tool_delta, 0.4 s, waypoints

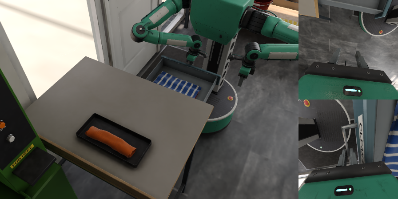R 294 1227 1394, -3 100 -4, -48 -5 -87, 12. L 518 1031 1056, -1 100 0, 50 1 86, 50. Base. Camera 1941, 0 75 66, 100 0 0

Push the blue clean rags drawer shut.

R500508500498500500488 L500500500 B500500500
